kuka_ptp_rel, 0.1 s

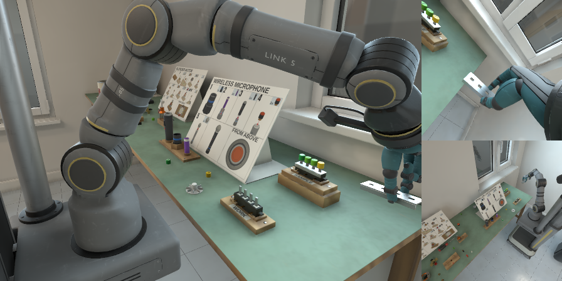R joints 32 23 -25 85 46 52 -72, 440 -353 162, 2 -6 -100, 100 -9 2, 11, tips 13 21 104, 13 52 106, 6 38 53. Torso joints 434. Base. Camera -4 -508 379, 50 80 -33, 85 -53 -1

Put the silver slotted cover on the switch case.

GRIP(0.0)
SET_base({forward -7.4, left 17.8, turn_left 0.00})
